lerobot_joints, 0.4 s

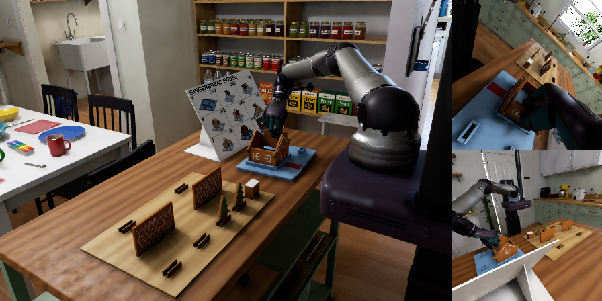R joints 57 82 37 33 -10 99 -133, 496 -370 100, 0 4 -100, -6 100 4, 2, tips 15 39 124, 23 56 126, 6 56 125, -9 38 59, -21 40 54. Torso joints 826. Base. Camera -75 803 629, 52 -75 -41, -83 -55 -4
{"j1.pos": 56.7, "j2.pos": 81.9, "j3.pos": 37.1, "j4.pos": 32.5, "j5.pos": -9.6, "j6.pos": 98.9, "j7.pos": -132.9, "grip.pos": 3, "thumb_x.pos": 15.1, "thumb_y.pos": 38.5, "thumb_z.pos": 124.4, "index_x.pos": 23.3, "index_y.pos": 56.1, "index_z.pos": 125.6, "middle_x.pos": 5.6, "middle_y.pos": 56.0, "middle_z.pos": 125.1, "ring_x.pos": -9.3, "ring_y.pos": 37.8, "ring_z.pos": 59.2, "little_x.pos": -20.6, "little_y.pos": 40.1, "little_z.pos": 54.2, "t1.pos": 826.3, "forward.pos": 0.0, "left.pos": 0.0, "turn_left.pos": 0.0}

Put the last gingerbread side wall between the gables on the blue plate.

{"j1.pos": 56.3, "j2.pos": 83.1, "j3.pos": 36.8, "j4.pos": 31.5, "j5.pos": -9.8, "j6.pos": 98.8, "j7.pos": -133.2, "grip.pos": 0, "thumb_x.pos": 16.3, "thumb_y.pos": 50.4, "thumb_z.pos": 120.6, "index_x.pos": 22.2, "index_y.pos": 50.0, "index_z.pos": 123.5, "middle_x.pos": 5.4, "middle_y.pos": 50.3, "middle_z.pos": 122.4, "ring_x.pos": -9.5, "ring_y.pos": 37.8, "ring_z.pos": 58.5, "little_x.pos": -20.2, "little_y.pos": 39.7, "little_z.pos": 55.1, "t1.pos": 826.3, "forward.pos": -0.1, "left.pos": 0.2, "turn_left.pos": 0.0}
